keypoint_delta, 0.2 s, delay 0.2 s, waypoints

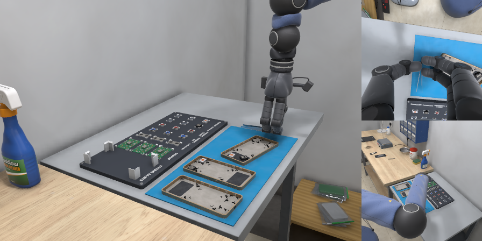R 257 383 876, -3 100 1, -49 0 -87, 0, tips 0 -11 159, 15 9 160, -15 10 160. Base. Camera 407, -1 36 93, 100 4 0

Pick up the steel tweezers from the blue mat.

R472451487533498487539498485t500503499i500500500m500499499 B500500500
